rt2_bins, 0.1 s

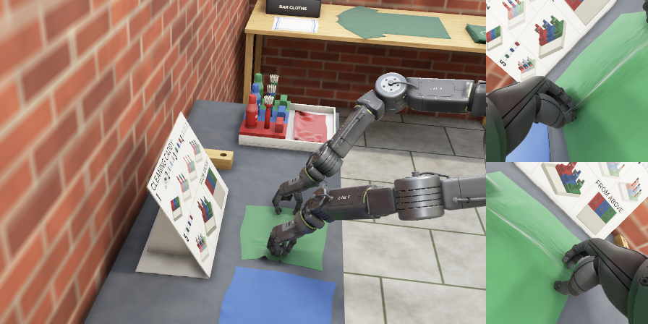R 641 -85 13, 1 0 -100, 100 0 1, 33, tips 13 17 104, 20 66 106, 5 61 105, -8 34 55, -18 33 50. L 645 115 12, 1 0 -100, -100 0 -1, 4, tips 13 -31 104, 19 -46 105, 6 -49 104, -8 -35 48, -18 -34 44. Base. Camera 632 1346 996, 9 -86 -50, -99 -13 4

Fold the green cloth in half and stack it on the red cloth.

0 128 128 130 128 128 128 90 128 122 127 128 133 128 128 134 128 128 128 128 128 128 128 128 128 128 128 128 128 255 128 122 126 128 132 127 128 131 127 128 128 128 128 128 128 128 128 128
